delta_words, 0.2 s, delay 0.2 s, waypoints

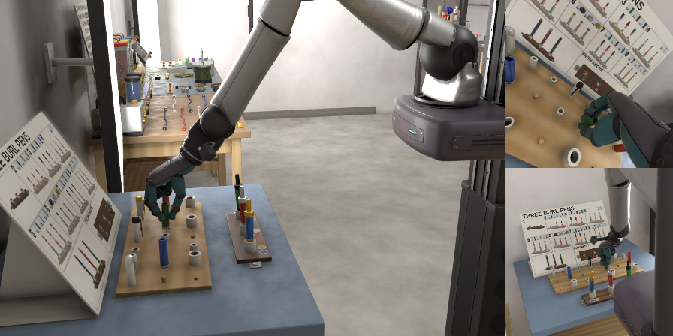R -199 470 1077, -5 100 1, -99 -5 -14, 7, tips 16 34 124, 24 55 125, 6 57 125, -10 40 59, -21 40 53. Base. Camera 514, 0 32 95, 100 1 0

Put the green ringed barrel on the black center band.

R right 2 up 28 away 1 tipaway 0 close 7t500514496i498493497m499491496r500501499l500501498 B500500500
